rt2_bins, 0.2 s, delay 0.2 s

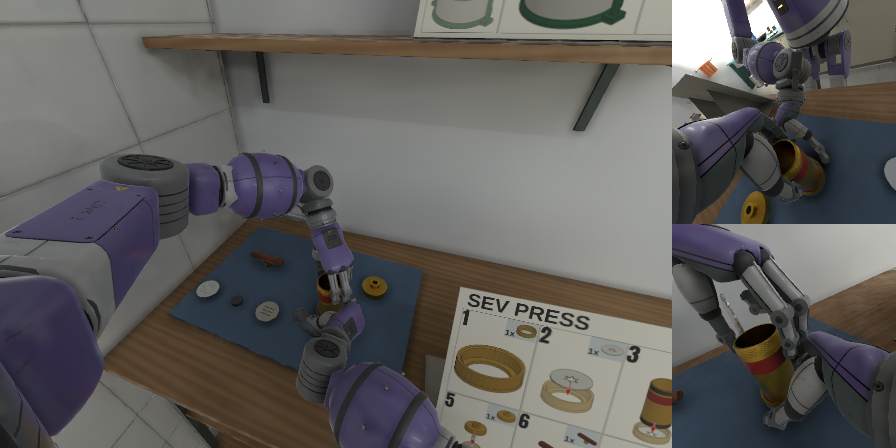R 437 270 31, 36 68 -64, 89 -46 0, 51, tips 15 2 125, 15 92 126, 6 44 74, -10 40 66. L 442 276 107, 0 0 -100, 48 88 0, 66, tips 15 -6 124, 24 -87 125, 6 -87 125, -10 -40 66. Base. Camera 107 47 574, 68 43 -59, 54 -84 0

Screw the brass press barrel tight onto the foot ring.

0 128 128 128 128 128 128 118 128 128 128 128 128 128 128 128 128 128 128 128 128 128 128 129 128 164 79 128 128 128 128 128 128 128 128 128 128 128 128 128 128 128
